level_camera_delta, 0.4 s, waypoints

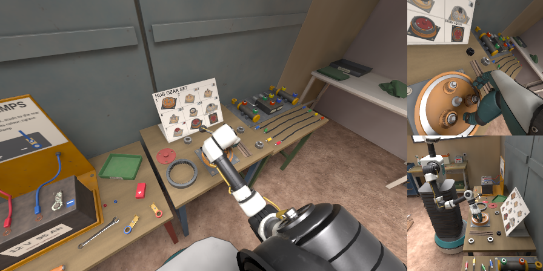R 128 592 478, 0 100 0, 46 0 89, 66, tips 15 6 124, 24 88 125, 7 87 126, -10 40 66, -22 40 59. Base. Camera 648, 3 72 69, 100 -4 0

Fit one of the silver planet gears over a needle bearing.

R468456515500507500501t500500500i500501500m500500500r500500500l501499500 B500500500
